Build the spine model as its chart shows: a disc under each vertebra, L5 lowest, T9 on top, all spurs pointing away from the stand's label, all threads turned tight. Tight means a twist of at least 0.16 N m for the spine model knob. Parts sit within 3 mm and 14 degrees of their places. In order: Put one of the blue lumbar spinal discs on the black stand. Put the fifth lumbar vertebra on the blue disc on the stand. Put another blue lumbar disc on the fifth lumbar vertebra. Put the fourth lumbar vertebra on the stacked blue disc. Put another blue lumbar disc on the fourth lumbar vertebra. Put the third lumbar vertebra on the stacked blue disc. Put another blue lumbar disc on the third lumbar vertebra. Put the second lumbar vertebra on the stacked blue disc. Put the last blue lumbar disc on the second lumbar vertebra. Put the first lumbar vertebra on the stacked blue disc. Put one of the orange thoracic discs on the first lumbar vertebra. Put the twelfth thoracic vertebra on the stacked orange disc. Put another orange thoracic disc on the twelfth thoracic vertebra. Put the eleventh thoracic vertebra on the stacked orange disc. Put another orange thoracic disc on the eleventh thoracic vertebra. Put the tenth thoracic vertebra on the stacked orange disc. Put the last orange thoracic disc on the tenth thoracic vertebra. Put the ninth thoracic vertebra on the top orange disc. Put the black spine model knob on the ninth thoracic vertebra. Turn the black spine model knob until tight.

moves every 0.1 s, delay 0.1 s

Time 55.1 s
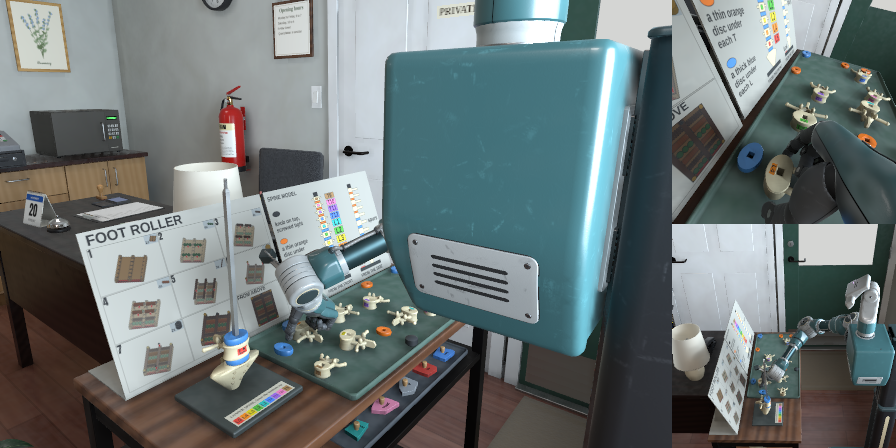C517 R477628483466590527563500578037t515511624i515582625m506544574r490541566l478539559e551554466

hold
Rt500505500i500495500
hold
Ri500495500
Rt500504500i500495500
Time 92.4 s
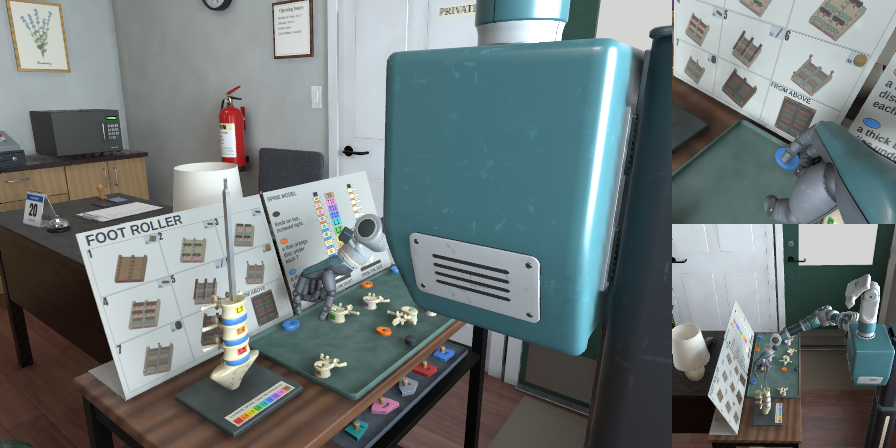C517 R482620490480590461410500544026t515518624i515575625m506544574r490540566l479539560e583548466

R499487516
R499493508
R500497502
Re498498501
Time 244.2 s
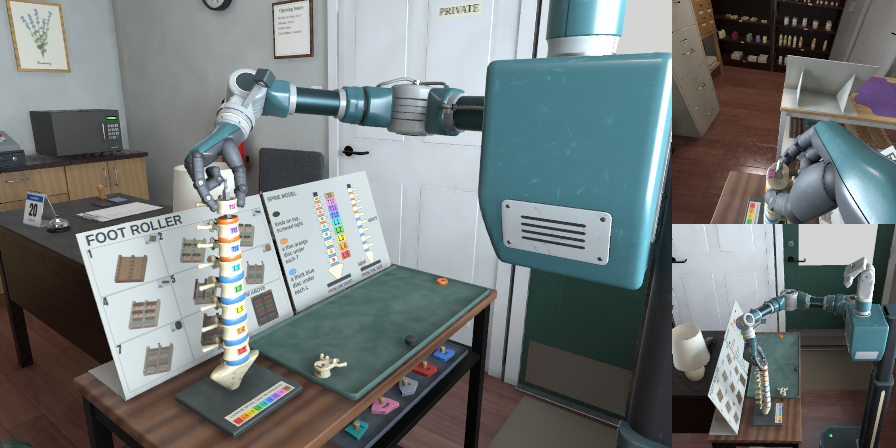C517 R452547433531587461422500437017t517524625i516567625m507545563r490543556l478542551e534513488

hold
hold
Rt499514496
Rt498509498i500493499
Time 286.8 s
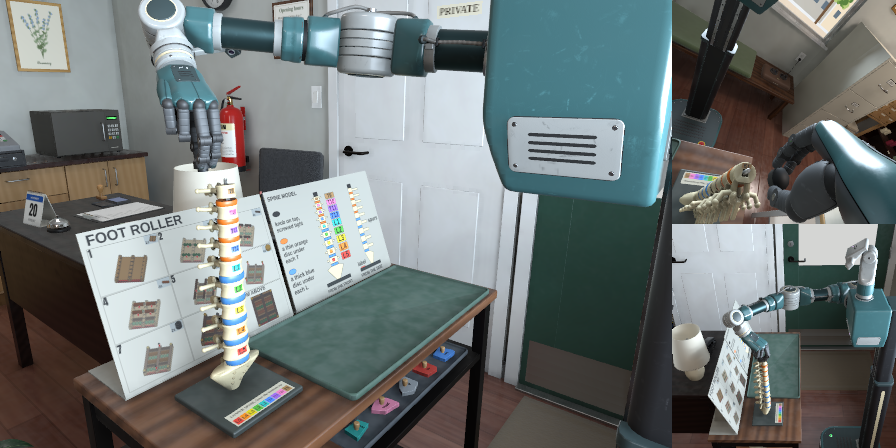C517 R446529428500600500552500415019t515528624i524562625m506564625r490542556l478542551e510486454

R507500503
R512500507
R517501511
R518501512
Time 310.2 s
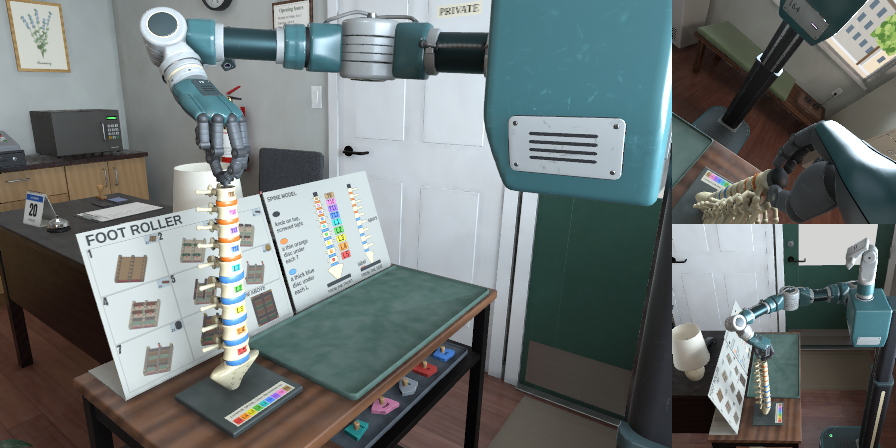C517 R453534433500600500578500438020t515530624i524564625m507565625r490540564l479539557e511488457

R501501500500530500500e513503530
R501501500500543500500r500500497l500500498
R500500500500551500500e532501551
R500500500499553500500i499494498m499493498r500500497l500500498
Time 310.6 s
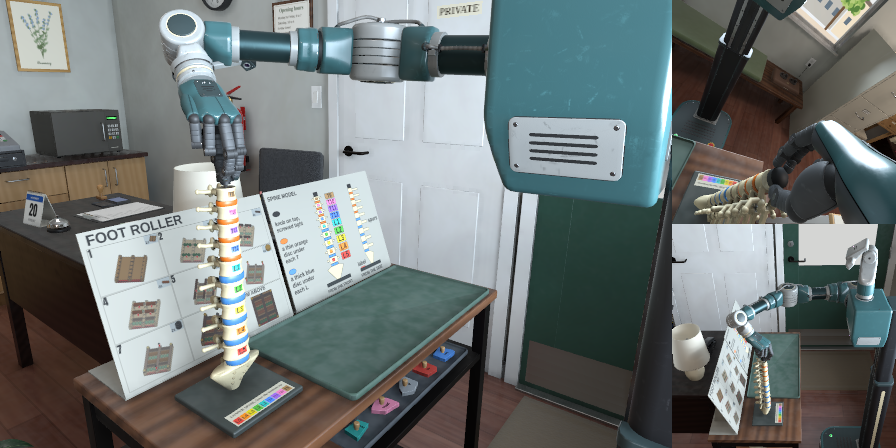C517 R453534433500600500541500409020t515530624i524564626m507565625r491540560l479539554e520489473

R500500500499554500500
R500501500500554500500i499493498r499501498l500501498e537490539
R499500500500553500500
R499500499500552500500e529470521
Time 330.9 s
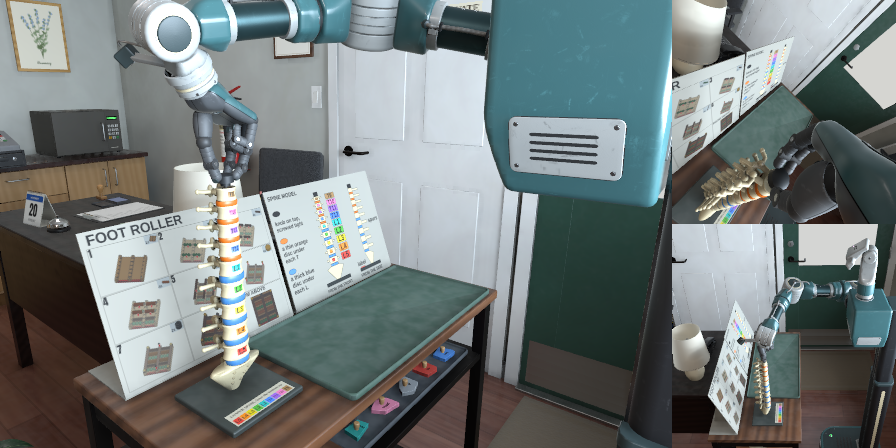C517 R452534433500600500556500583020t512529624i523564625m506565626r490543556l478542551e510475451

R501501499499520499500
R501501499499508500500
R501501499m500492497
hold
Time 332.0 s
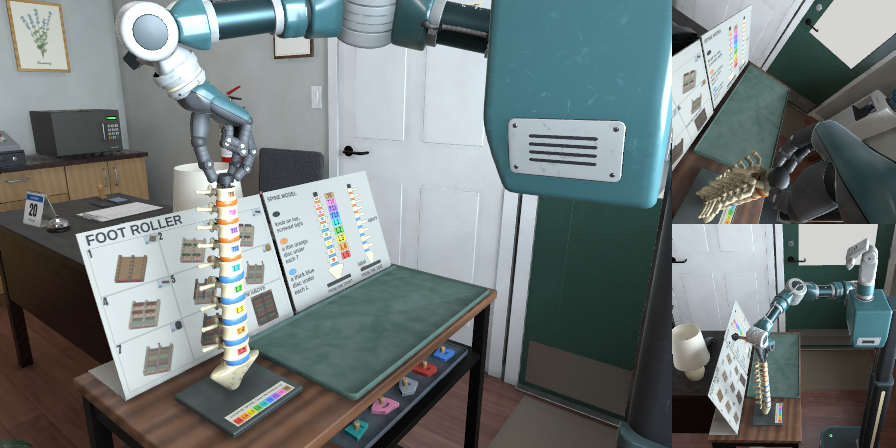C517 R452535433500600500575500566023t513528624i524565625m506567626r490543556l478542551e509473444

Rt501495500i500505500r500498503l500499504
Rr500499503l500499503
Rm500501499r500498506l501498505
R501499499500499500500r500499505l500499503
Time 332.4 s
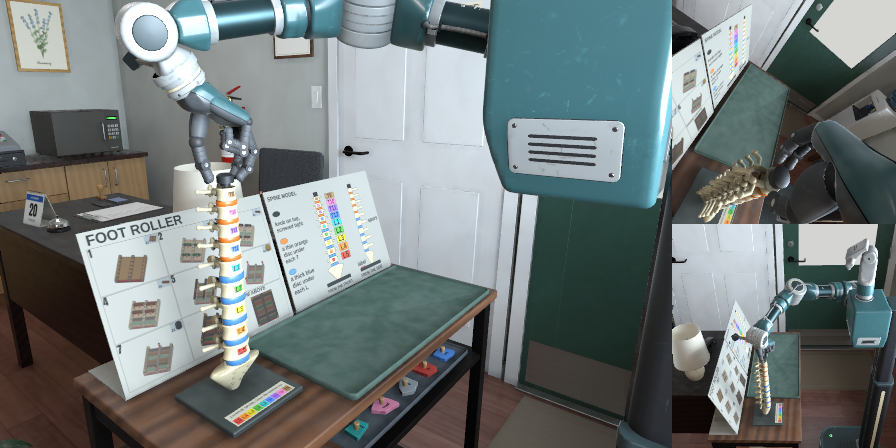C517 R452535433500600500575500566033t514523624i524571625m506572626r490542559l478541554e509473445

R501499499500490500500t501500500r500500504l500500503
R502499500500478500500r500500502l500500502e503500513
R503499500500464500500m501499500r500500502e505507526
R502500500500454500500e508510533
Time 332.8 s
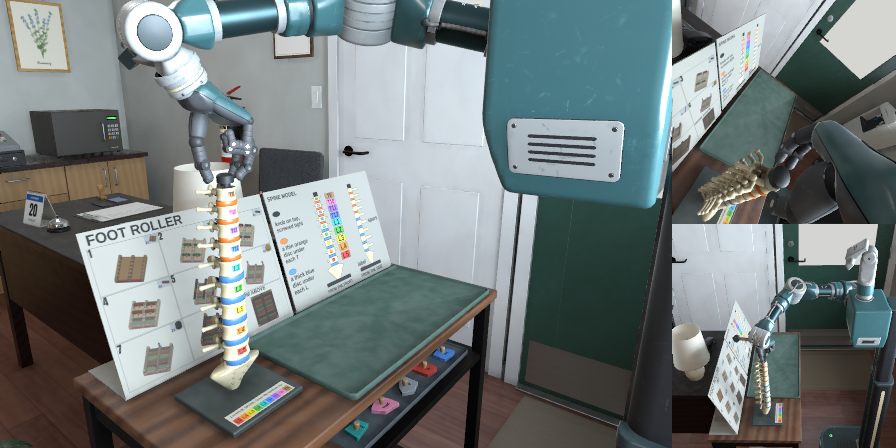C517 R452535433500600500560500580034t515522624i524571625m506572625r490541564l478540558e510474450

R501500500501449501500r500500502l501500501e512503534
R502500500501448501500e515504537
R502499500500448501500
R501499500500448500500l500499501
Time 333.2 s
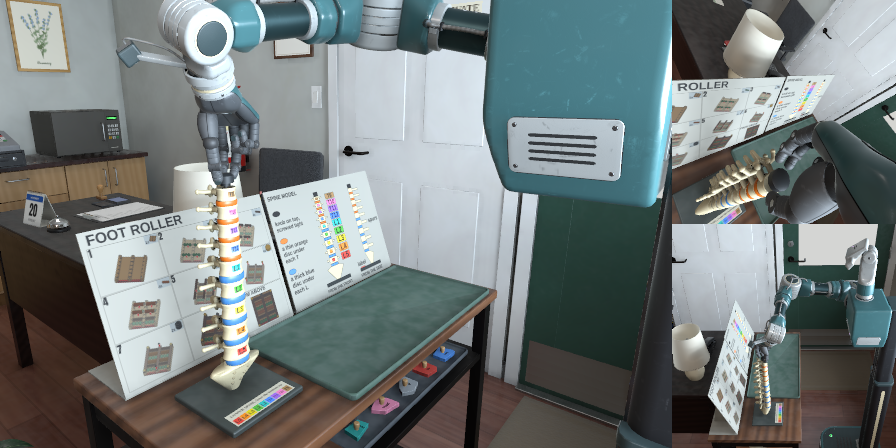C517 R452535433500600500501500600034t515522624i524571625m507571625r490540566l479540559e515475460

R501499500500447500500e526493538
R501500499500447500500
R502499500500448501500
R501500499500448501500e531507537
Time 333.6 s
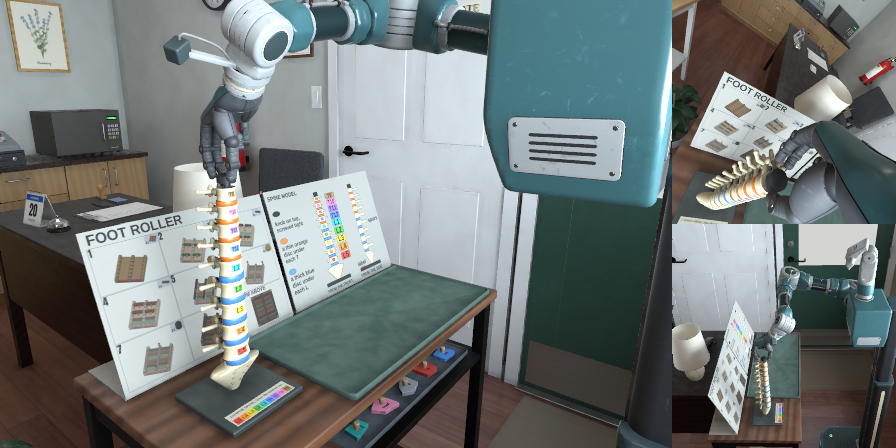C517 R453535433501600500433500574034t515522624i524571625m507571625r490540566l479539560e525473475

R501500500499448500500
R500500499499448500500e527513528
R500500499499451500500
R499499499499454501500
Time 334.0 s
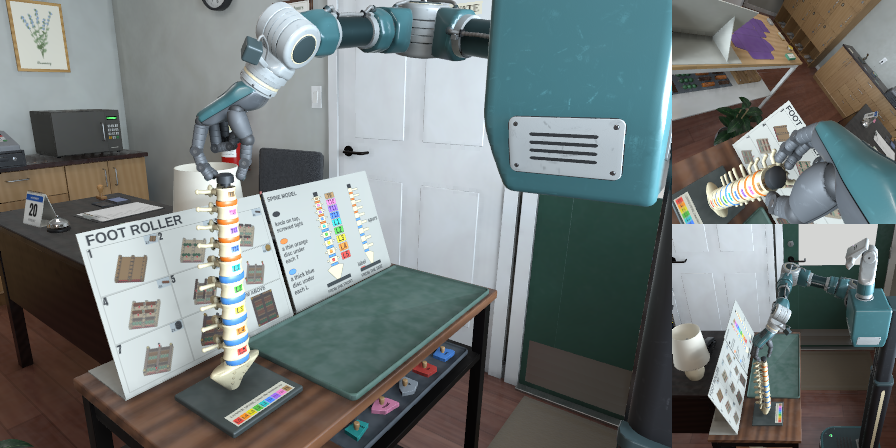C517 R453535433501600501400501509034t515522624i524571625m507571625r490540566l479539560e537477488

R500500499499456501500
R499500500499457500500
R499500499500457500500
R500500498500455500500e486534492
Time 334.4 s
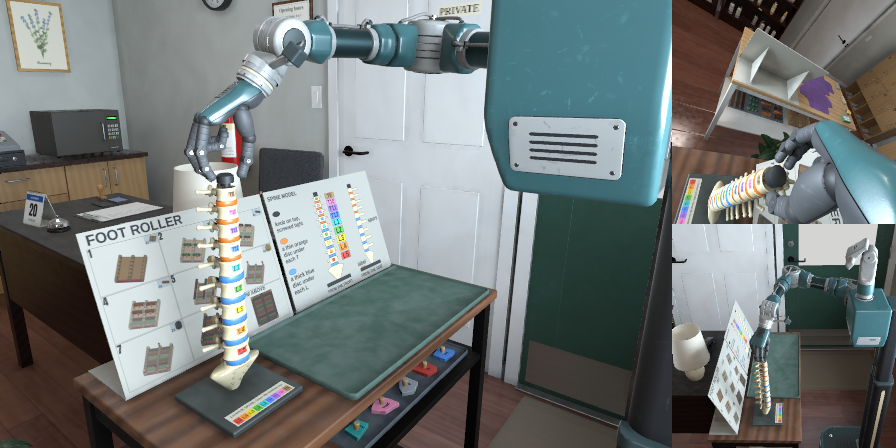C517 R453535433500600500419500442034t515522624i524571625m507571625r490540566l479539560e540487492

R501500498500452500500
R501500499500449500500e472519476
R500499498500447501500e467504469
R500500498500447500500
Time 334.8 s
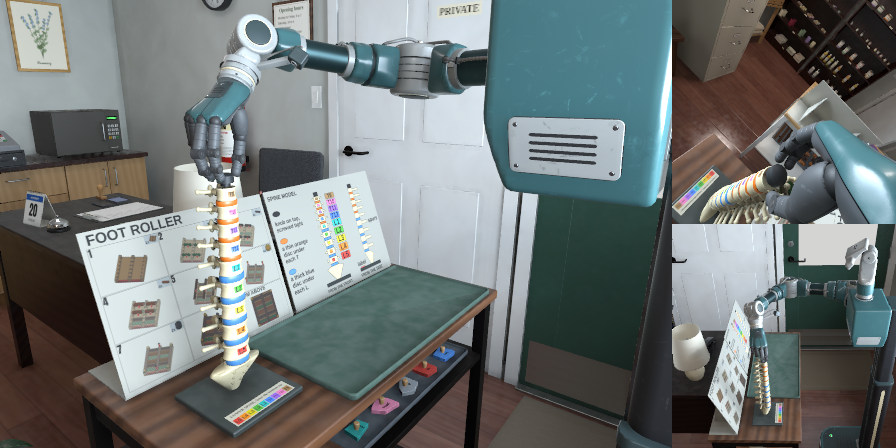C517 R453535434500600500464500407034t515522624i524571625m507571625r490540566l479539560e533495487

R500500498500447500500
R501501498501447500500
R502501498501448500500
R502499498502455500500
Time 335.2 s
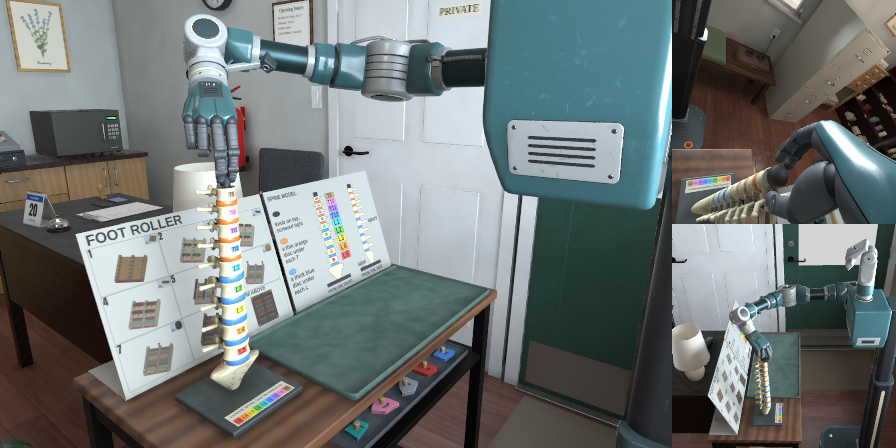C517 R453535433499600499546499411034t515522624i524571625m507571625r490540566l479539560e516495466

R501499498502465500500
R501499500502480500500e491476475
R502499501501492500500
R502499501
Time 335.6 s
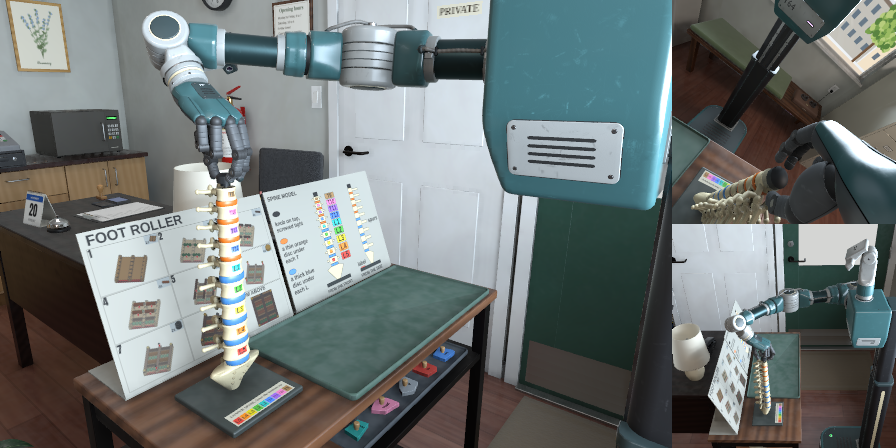C517 R453535433500600499578499437034t515522624i524571625m507571625r490540566l479539560e511487456

hold
Rt500502500i500499500m500498500
Rt500504500i500496500m500495500
Rt500504500
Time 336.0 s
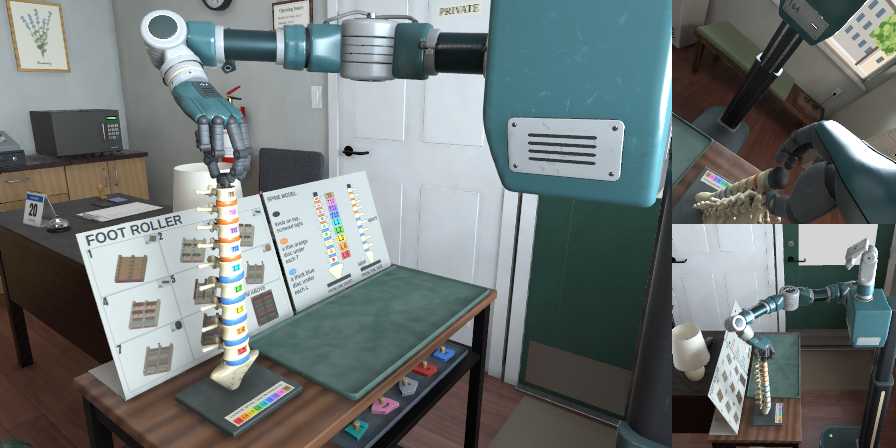C517 R453535433500600499578499438033t515523624i524571625m507571625r490540566l479539560e511488456

Rt500504500i500496500m500495500
Rt500504500i500496500m499500500
hold
Rt500504500i500496500m500501500
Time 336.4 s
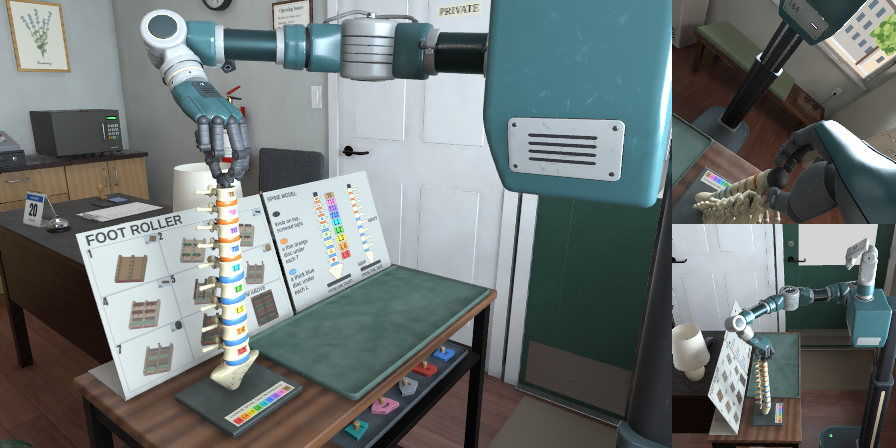C517 R453535433500600499578499438024t515528624i524566625m507567625r490540566l479539560e511488456

Rt500499500i500501500
Rt500504499i499499500m500497499r500500499l500501499
Rt501508498i499497499m500495498r500500497l501500498
R501500499500501500500i499496499l501500497
R501501499500510500500t500506498r500500497l501500497
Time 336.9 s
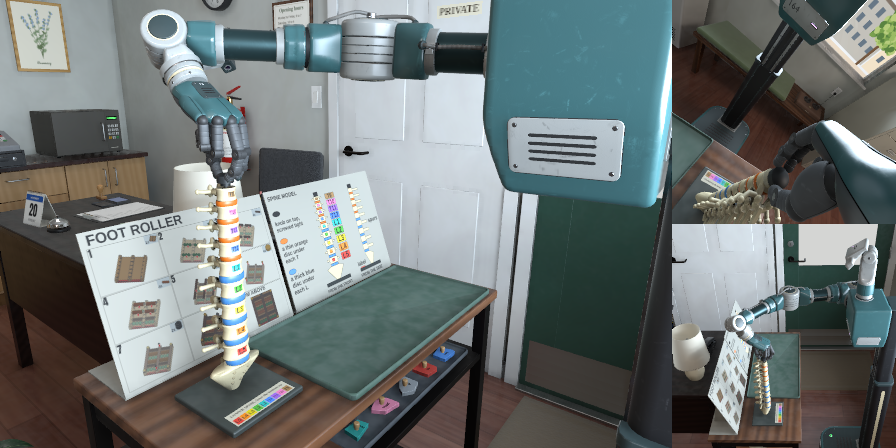C517 R453535433500600499578499438021t515530624i524565625m506567625r490541564l479539558e511488456

R502501499500522500500t500507498r500500497
R502501499500536500500r500500497l501500497
R501500499500546500500t501509498i499496499m499495499r500500497l500500498
R500500499500551500500t501510498r500500497l500500498e532501549
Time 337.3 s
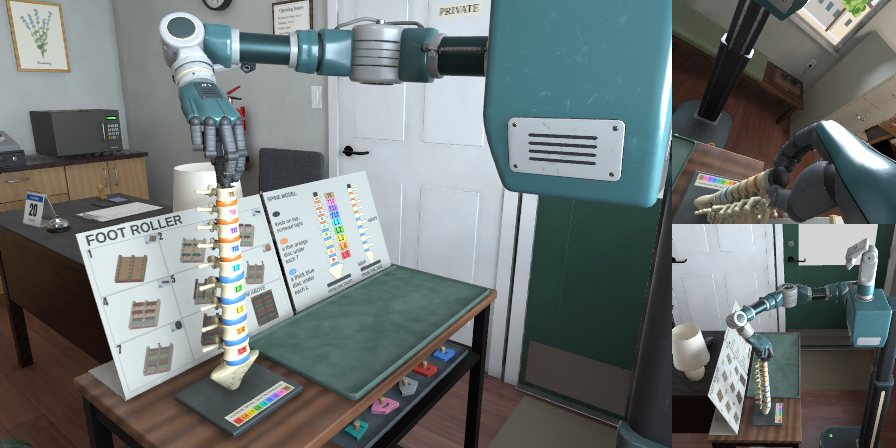C517 R453535433500600500551500414020t515530624i524564625m507566625r491540561l479539555e515489465

R500500499500553500500i499495499l500501498
R500500499500553500500t501510497m500494498r500501497l500501498
R499500499500553500500e535488535
R499500499500552501500
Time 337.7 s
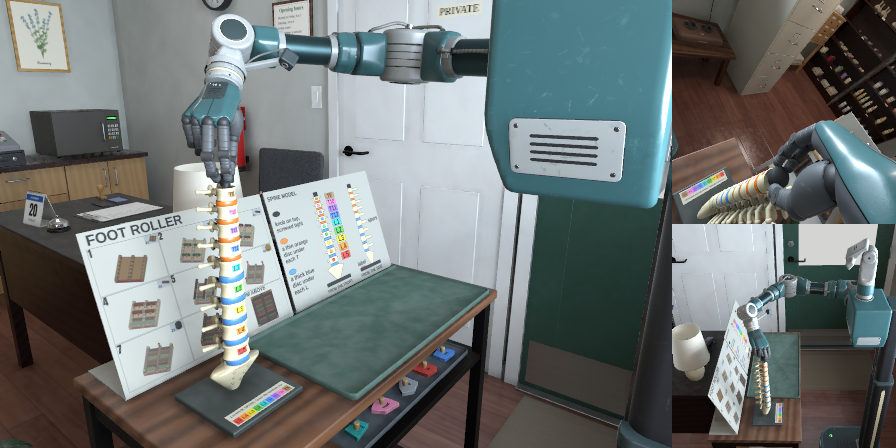C517 R454535433501600501480501402020t515531624i524565625m506567625r491541558l479540552e529489483

R498500499500551501500t500509497i499494498r499501499l500501499e526466517
R498500499499546501500e520455506
R498500499500541501500
R499500500500539500500t499511497m500496499r500501499l500501499
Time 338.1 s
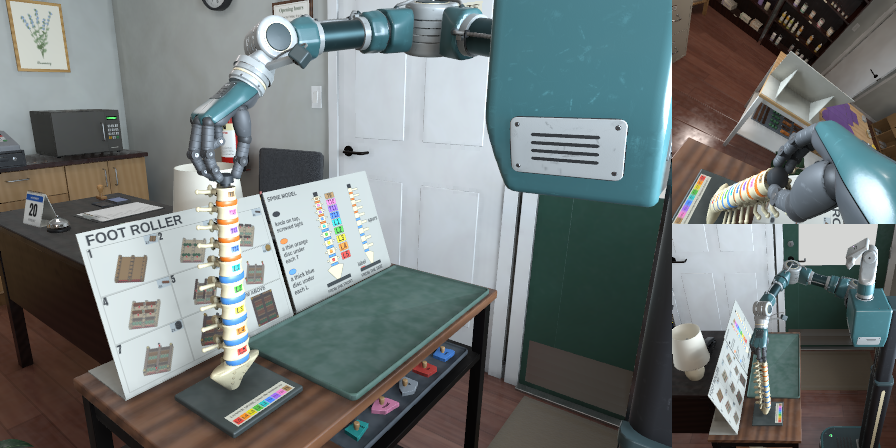C517 R453535433500600500423500437020t516530624i524564625m506565625r490542557l478541551e540476490

R499500500501538500500
R499500500501537500500e497465480
R499501500501538500500e493490489
R499501501501543500500e486505491
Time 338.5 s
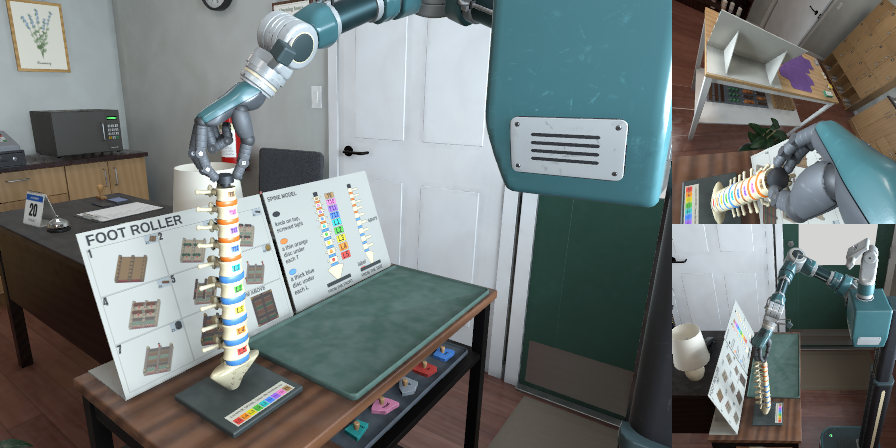C517 R453535432500600500400500491020t515530624i524564625m506566625r490542556l478542551e540458482

R499501501501549500500t500509498i500497500m500497499r500501500
R499501501501553500500t500510497i499496499m500496498
R499501500501554499500t500511497e472491461
R499501500501554499500
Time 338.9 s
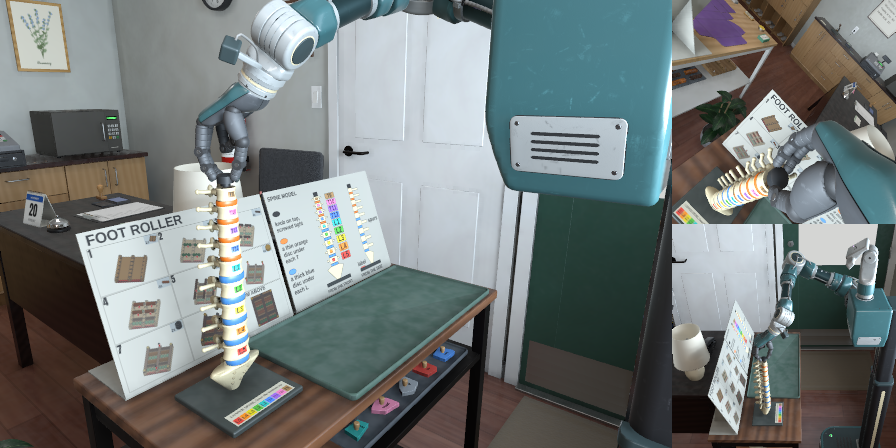C517 R453535432500600499413500550020t515529624i524564625m506565625r490543556l478542551e533457476

R499500500501553499500t500512497m500497499e469515467
R500500501501553499500e468540479
R500501501500553499500e468557484
R501501501500553499500e472555481
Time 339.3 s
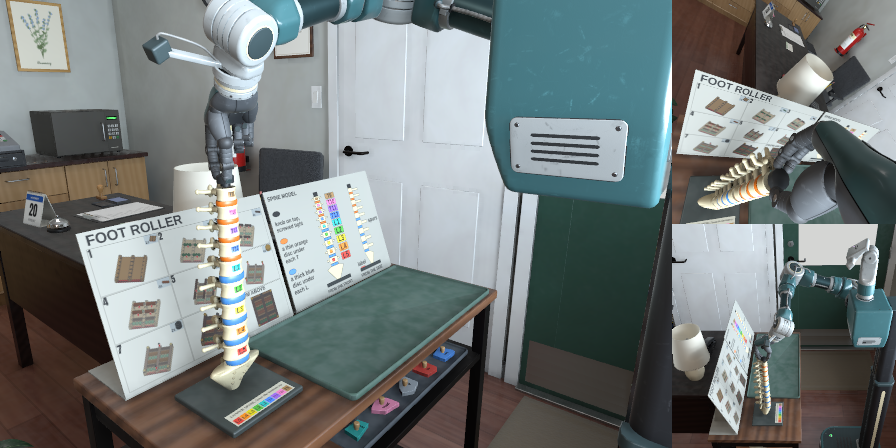C517 R452535432499600499470500595020t513529624i523563624m507565624r490543556l478542551e521463465

R502501501500553498500t504513497
R502501500501553498500e483507463
R501501499501551498500e489490460
R501499499500543499500e491488465
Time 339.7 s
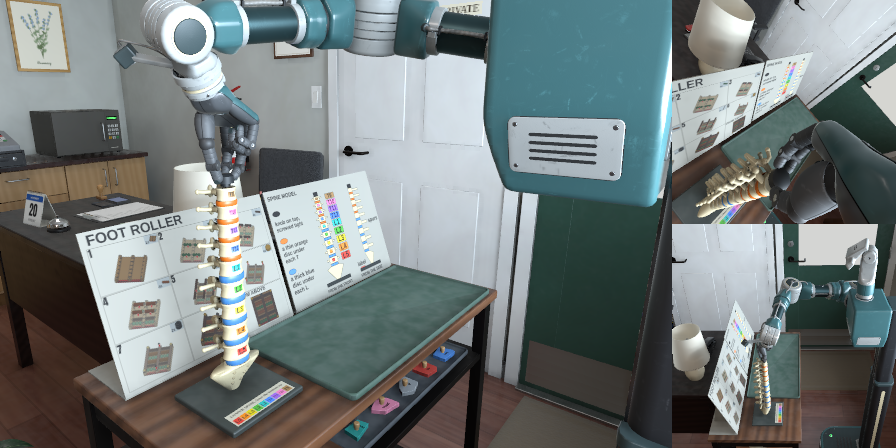C517 R452535433500600500542500591020t513529624i523563624m507566624r490543556l478542551e511477455

R501500499499532500500e494493475
R501500499500518500500
hold
Rt504510497m499494498
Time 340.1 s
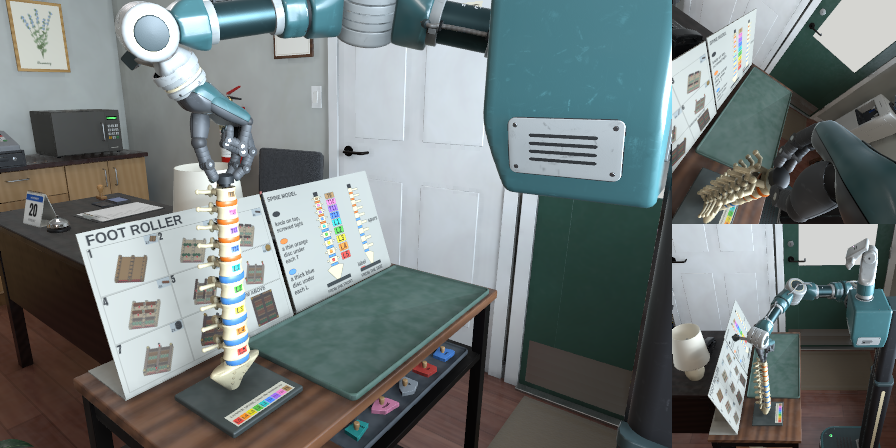C517 R452535433500600501573500568020t514530624i523564625m507567625r490543556l478542551e509474444

Rt503508498i500496499m499495499
Rt502504499i500498500m500497500
Rt500501500i500499500m501499500
Rt499500500i499500500m501501500
Rt499499500i499501500m500502500
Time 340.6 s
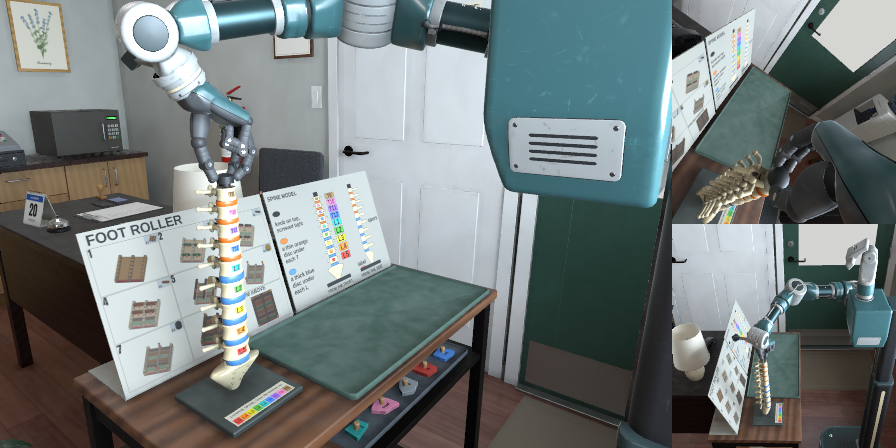C517 R452535433500600500573500568022t514529624i524565625m507567625r490543556l478542551e509473444

Rt500498500i500502500m500502500
Rt500498500i500503500m500503500
Rt500496500i500504500m500504500
Rm500502500
Rt501496500r500500503l500499501
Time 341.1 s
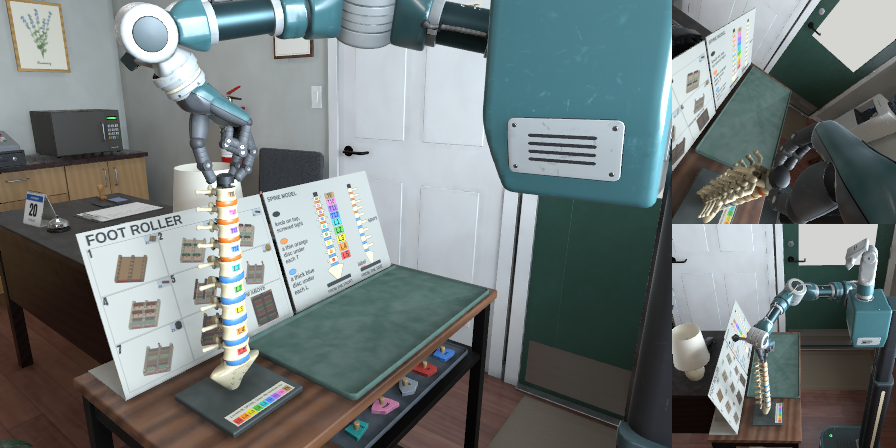C517 R452535433500600500573500568029t514526624i523569625m507571625r490543556l478542551e509474444

Rr500498506l501498505
R502499500500497500500i500501500r500498504l501497505
R502499500500487500500r500498506l501499506e502502509
R502499500500475500500r500499505l500499504e503506518
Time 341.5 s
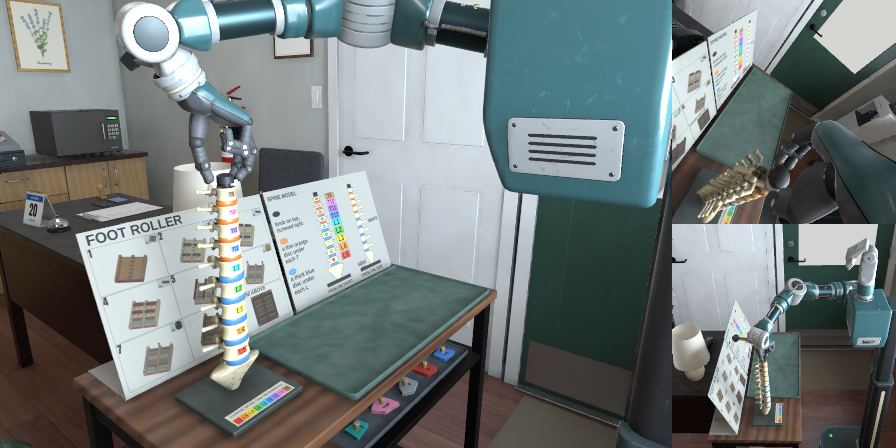C517 R452535433500600500571500571033t514523624i523571625m507571625r490541561l479539555e509473445

R502500500500461500500l500500503e507507528
R502500500500451500500l500500502e511504534
R502500500500447501500e515500537
R502499500500446501500e517501538
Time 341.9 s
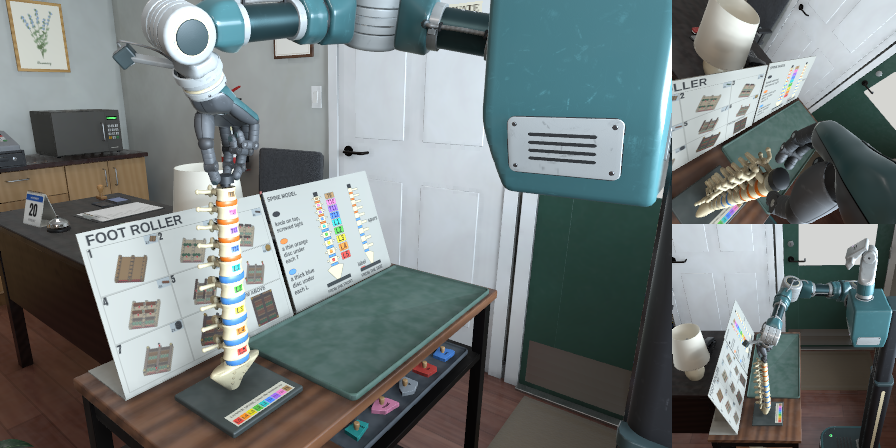C517 R452535433501600500520500598033t514523624i523571625m507571625r490541565l479539559e512475455

R501499500500446501500
R501499500500446500500
R501499499500446500500
R502499499500448500500e529499538
